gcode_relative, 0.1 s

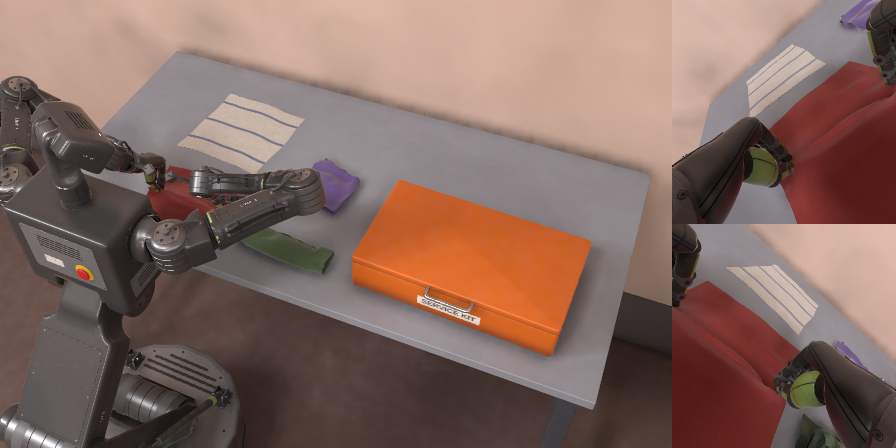R 387 -103 37, 1 4 -100, 99 11 1, 0, tips 14 46 123, 21 51 126, 4 49 124, -12 47 122, -28 49 109. L 383 101 37, 1 -5 -100, -100 7 -1, 0, tips 14 -38 125, 17 -52 126, 5 -50 125, -12 -47 122, -27 -49 110. Base. Camera -788 -1031 1562, 60 30 -74, 42 -91 -2

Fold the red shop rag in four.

T1 G91 G1 X-0.4 Y-0.2 Z1.7
T1 M100 (ring) 0.0 1.3 0.1
T1 M100 (little) -0.1 1.2 0.0
T2 G91 G1 X-0.2 Y-0.1 Z1.6
